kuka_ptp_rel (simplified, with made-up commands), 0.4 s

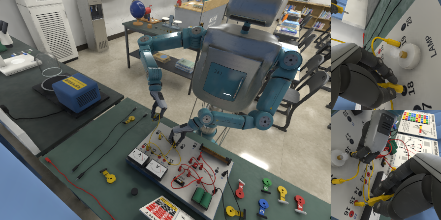R joints 64 62 -75 113 67 -41 -32, 492 -219 189, 44 -12 -89, 25 97 0, 4, tips 13 35 125, 24 54 127, 7 54 125. L joints 41 6 -65 83 14 -51 -3, 490 -78 69, 40 8 -91, -42 90 -10, 0, tips 13 -41 123, 25 -58 126, 5 -55 124. Torso joints 378. Base. Camera 986 91 793, -65 -33 -68, -52 85 8

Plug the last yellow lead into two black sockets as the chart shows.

R: PTP_REL {A1 0.03, A2 -0.05, A3 0.00, A4 -0.13, A5 0.13, A6 0.00, A7 -0.12}
R: GRIP(0.0)
L: PTP_REL {A1 -0.50, A2 -0.07, A3 -0.15, A4 -1.07, A5 -0.41, A6 1.22, A7 -0.04}
L: GRIP(0.0)
